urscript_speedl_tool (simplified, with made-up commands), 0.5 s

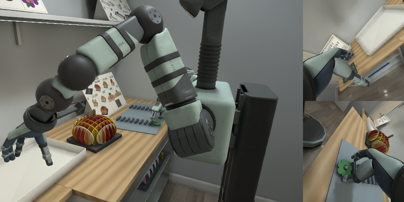R 61 560 1313, 0 100 -2, -65 -1 -76, 60, tips 13 3 104, 20 75 105, 6 75 105, -8 34 56. L -279 309 454, 0 100 0, 96 0 -27, 81, tips 13 10 103, 18 -89 104, 3 -89 105, -11 -90 102. Base. Camera 607, 1 31 95, 100 -4 0

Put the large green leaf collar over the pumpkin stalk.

right: speedl(in_tool([0.007, 0.003, 0.030, 0.00, 0.00, 0.00]), a=5)
right: rq_move(76)
right: set_thumb([0.000, 0.003, 0.000])
right: set_index([0.000, -0.002, 0.000])
right: set_middle([0.000, -0.004, 0.000])
right: set_ring([0.000, 0.000, 0.000])
left: speedl(in_tool([0.000, 0.000, 0.000, 0.00, 0.00, 0.00]), a=5)
left: rq_move(0)
left: set_thumb([0.000, 0.000, 0.000])
left: set_index([0.000, 0.000, 0.000])
left: set_middle([0.000, 0.000, 0.000])
left: set_ring([0.000, 0.000, 0.000])
set_base([0.000, 0.000, 0.000])
